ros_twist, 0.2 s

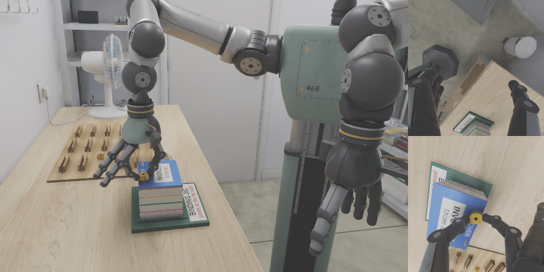R 442 -431 127, 0 0 -100, 80 -60 0, 19, tips 0 -19 145, 23 104 128, 0 18 146, -23 104 128. L 592 -1 177, 1 -1 -100, 86 -51 2, 126, tips 0 73 145, 23 -71 147, 0 -71 147, -23 -71 147. Base. Camera 1077 -92 485, -90 -27 -34, -29 96 3

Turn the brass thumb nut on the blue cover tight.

right_twist: {linear: {x: 0.000, y: 0.002, z: 0.001}, angular: {x: 0.00, y: 0.01, z: 0.03}}
right_gripper: {position: 0.019}
right_thumb: {thumb_x: 0.000, thumb_y: -0.006, thumb_z: -0.003}
right_index: {index_x: 0.000, index_y: 0.000, index_z: 0.000}
right_middle: {middle_x: 0.000, middle_y: 0.025, middle_z: 0.005}
right_ring: {ring_x: 0.000, ring_y: 0.000, ring_z: 0.000}
left_twist: {linear: {x: 0.000, y: 0.000, z: 0.000}, angular: {x: 0.00, y: 0.00, z: 0.00}}
left_gripper: {position: 0.126}
left_thumb: {thumb_x: 0.000, thumb_y: 0.000, thumb_z: 0.000}
left_index: {index_x: 0.000, index_y: 0.000, index_z: 0.000}
left_middle: {middle_x: 0.000, middle_y: 0.000, middle_z: 0.000}
left_ring: {ring_x: 0.000, ring_y: 0.000, ring_z: 0.000}
cmd_vel: {linear: {x: 0.000, y: 0.000}, angular: {z: 0.00}}
